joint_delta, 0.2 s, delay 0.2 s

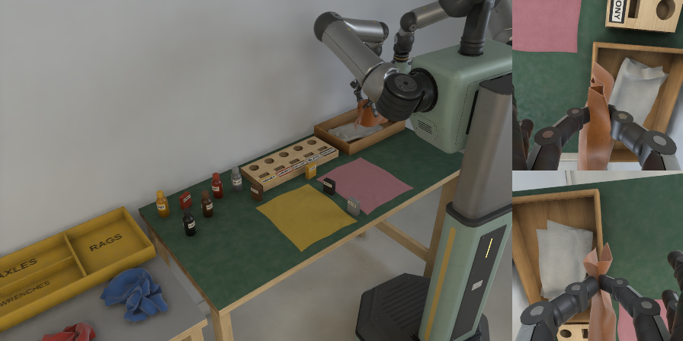R joints 121 32 -125 108 -63 16 -26, 532 -182 225, 6 1 -100, -99 -14 -6, 0, tips 0 -7 143, 23 78 145, 0 5 148, -23 77 145. L joints 113 8 -111 98 -70 15 8, 507 -1 226, 7 1 -100, 99 15 7, 0, tips 0 12 146, 23 -89 140, 0 -5 147, -23 -78 145. Torso joints 777. Base. Camera -824 1104 1083, 75 -34 -57, -45 -89 -6

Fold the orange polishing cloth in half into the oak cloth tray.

R473449502392510513453500t500529481i500500500m500452458r500501500 L496496472416507504421500t500465477i500499499m500547459r500500499 B500500500
